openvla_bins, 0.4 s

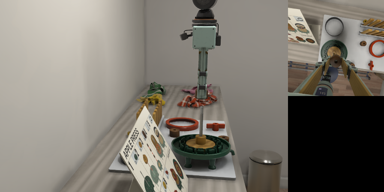R 219 -22 1304, 0 97 24, 15 -24 96, 46. Base. Camera 558, -1 -97 -22

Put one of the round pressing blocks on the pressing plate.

128 143 125 128 128 128 55 128 128 128
